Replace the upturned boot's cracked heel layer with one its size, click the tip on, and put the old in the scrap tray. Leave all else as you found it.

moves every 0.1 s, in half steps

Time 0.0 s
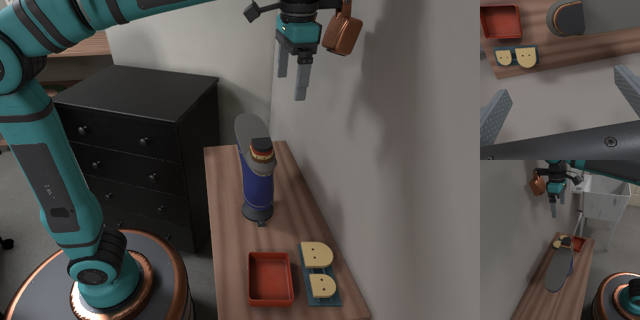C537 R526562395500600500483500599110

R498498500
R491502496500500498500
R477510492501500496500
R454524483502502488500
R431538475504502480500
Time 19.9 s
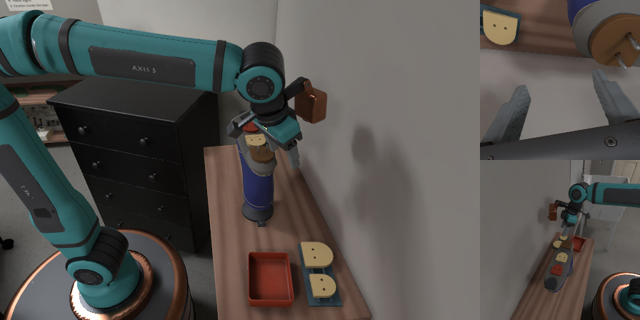C537 R527604384529594520445499584067

R550568397500442498500
R547576401500440498500
R546584407500438498500
R543590412500438498500
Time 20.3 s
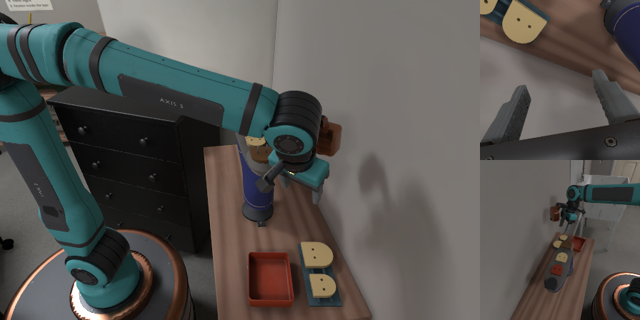C537 R535617367521593529420499560067

R540596416500440498500
R537600421500442498500
R535604423500444498500
R534606427500448500500
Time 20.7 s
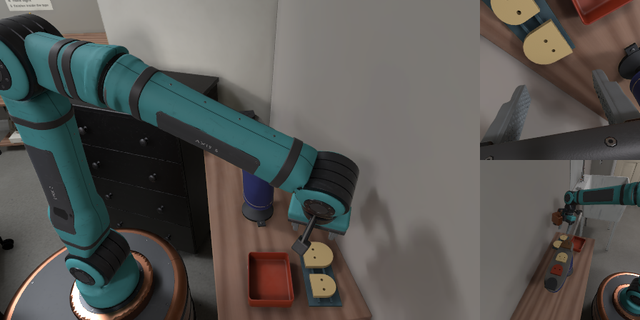C537 R542634354511593535405500530067

R533604429500452500500
R533602433500458500500
R530594438500464500500
R521578451500474500500
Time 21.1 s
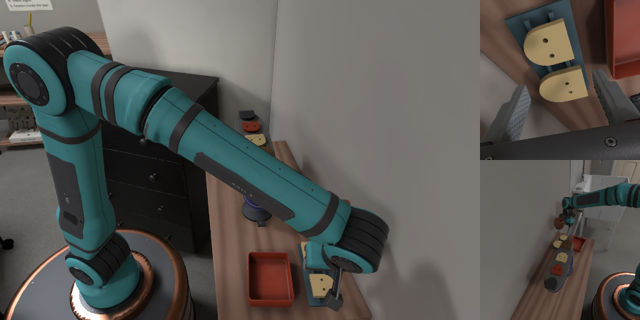C537 R547651342502593538400500506067

R514556466500484500500
R507532483500492500500
hold
hold
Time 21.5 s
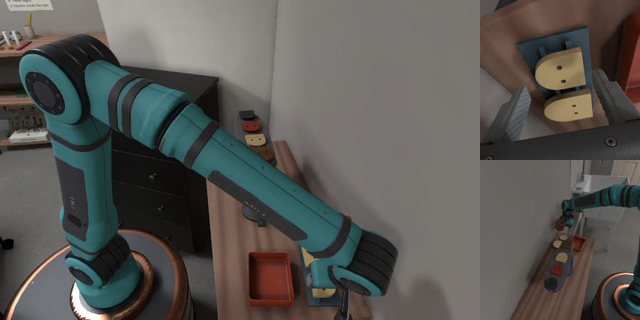C537 R549657339500593538400500501067

hold
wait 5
R498508510
R497518516
R498528520
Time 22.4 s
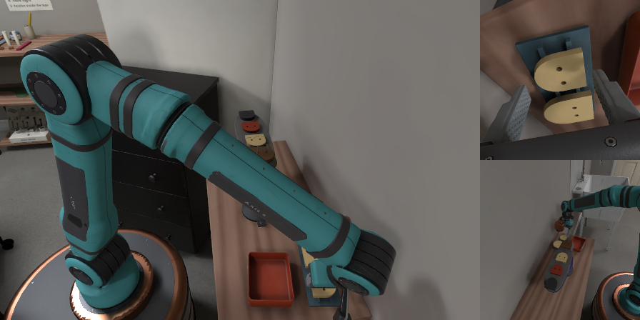C537 R549659340500593538400500501067

R496530520498500498500
R497522514
hold
hold
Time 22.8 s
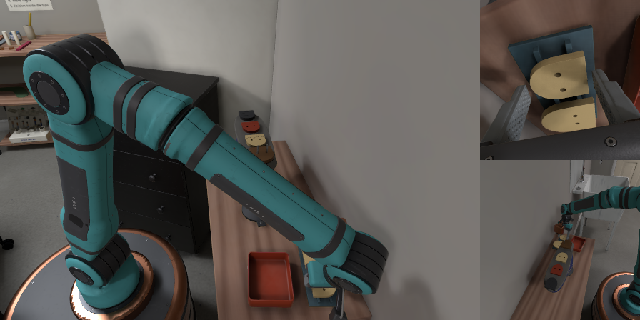C537 R549663342501593537400500501067

hold
hold
R498498500500500500460
R498498500500500500460
R498498500500500500460
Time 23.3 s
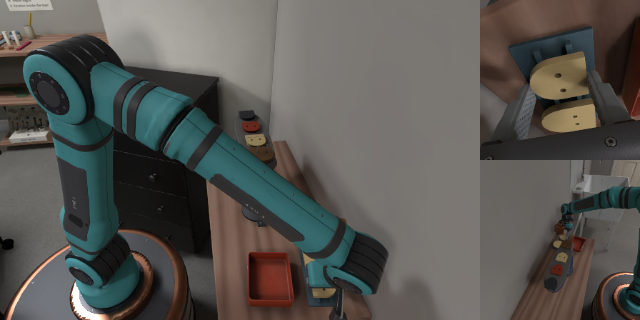C537 R549663342501593537400500501055

R498496500500500500490
R498484502500500500490
R495466503500502500490
R487442514500510500500
R475422528500520500500
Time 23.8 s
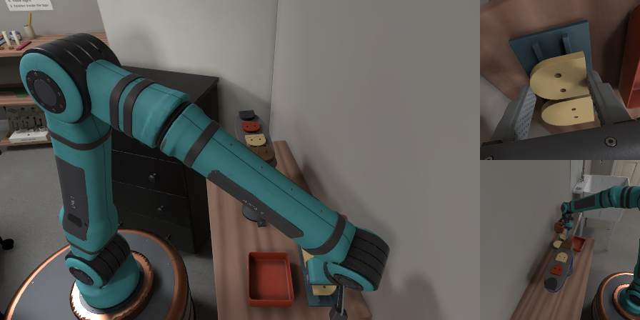C537 R548659342501593537400500502055

R464406542500532500500
R454396552500542500500
R448394560500550500500
R444394563500556498500
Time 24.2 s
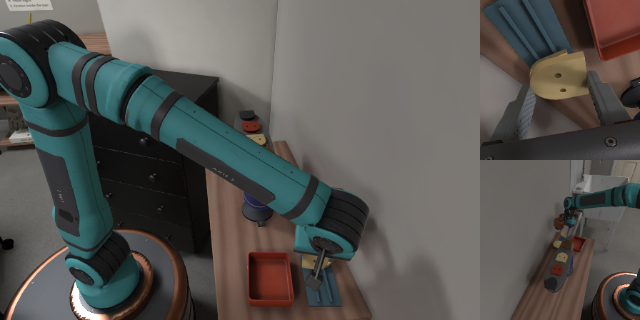C537 R542643350509593536403500524055

R445394565500560498500
R443396567500564498500
R446398571500568500500
R445400575502570500500
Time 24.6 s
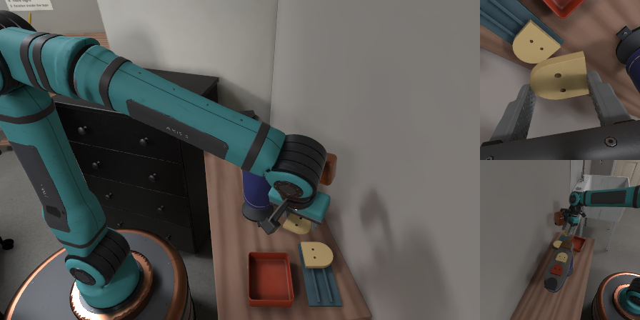C537 R533626361522593530418501557055

R447402580502568500500
R448406582500568498500
R451410589500566498500
R454416593500564498500
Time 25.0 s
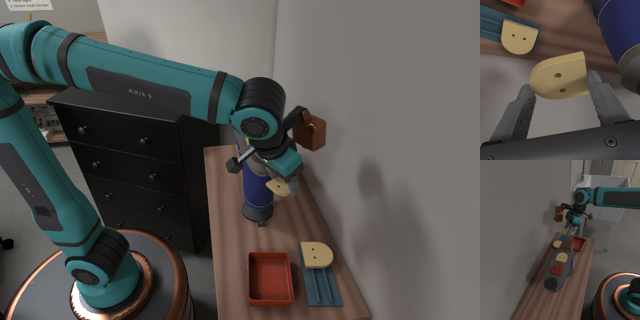C537 R525610375532593519446501584055

R457422600502558500500
R461432603502552500500
R466448597502542500500
R470468586500534500500
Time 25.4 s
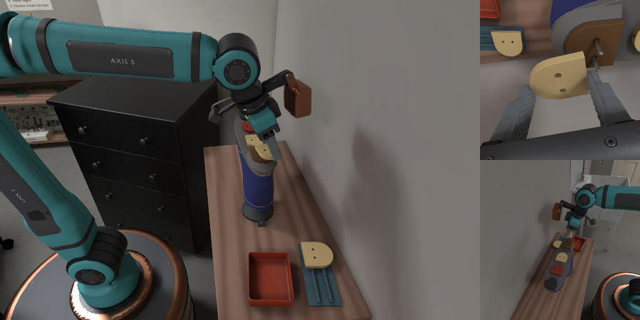C537 R519599392536593509475501597055

R479494559500522500500
R485512536502514500500
R491516515
hold
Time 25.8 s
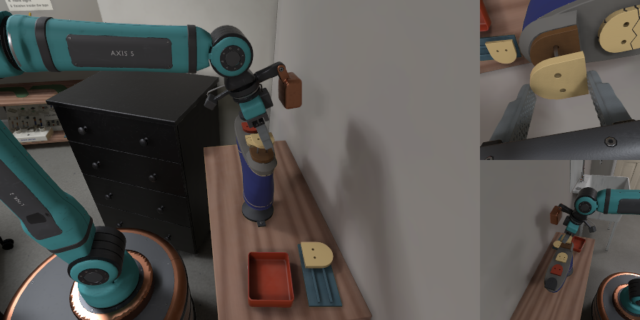C537 R516599400537593505485500599055

hold
hold
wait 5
R500502498498502500500
R500506498
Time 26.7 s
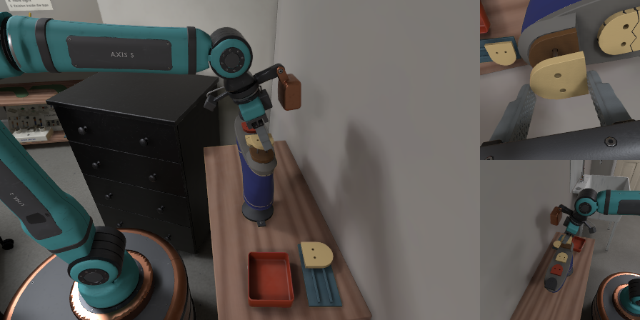C537 R516600400537593505486500599055

R500514498
R500520500
R498524500500500498500
R498526500
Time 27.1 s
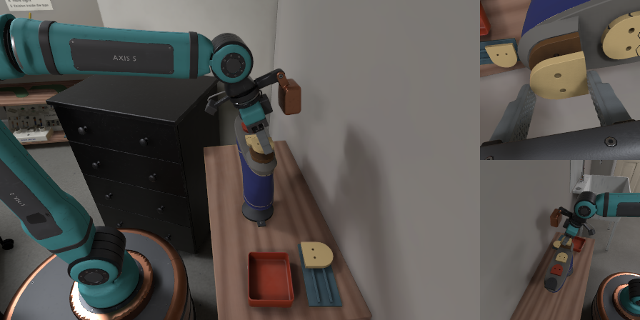C537 R516603400537593504486501599055

R498526500
R498524500
R498516500
hold
